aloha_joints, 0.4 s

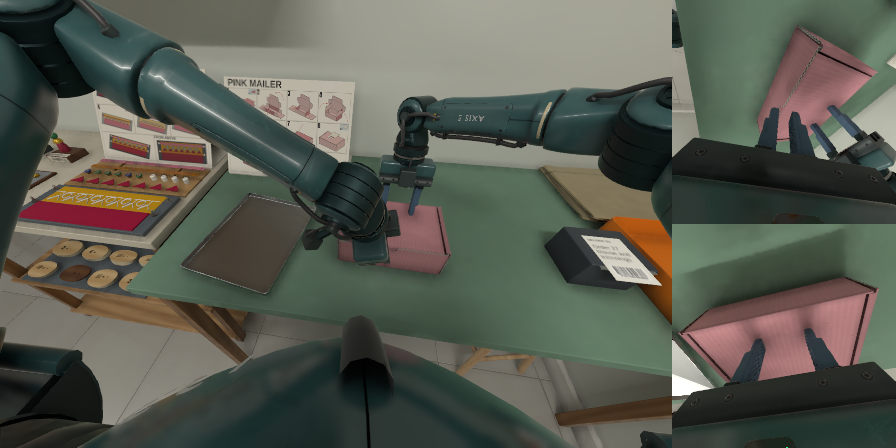R joints 102 15 -116 64 -61 82 46, 537 -103 89, -17 2 -98, -8 -100 0, 56. L joints 118 12 -116 120 -110 51 32, 398 -50 121, 43 -29 -85, 90 13 41, 16. Torso joints 331. Base. Head 5 46. Camera 109 8 461, 69 6 -72, 9 -100 0
[2.058, 0.204, -2.032, 2.097, -1.927, 0.895, 0.563, 0.14, 1.787, 0.269, -2.030, 1.124, -1.066, 1.428, 0.807, 0.51, 0.331, 0.000, 0.000, 0.000, 0.091, 0.800]

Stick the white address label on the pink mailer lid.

[2.087, 0.270, -1.989, 1.958, -1.516, 0.959, 0.269, 0.20, 1.843, 0.305, -2.008, 1.145, -1.043, 1.489, 0.800, 0.51, 0.331, 0.000, 0.000, 0.000, 0.091, 0.799]
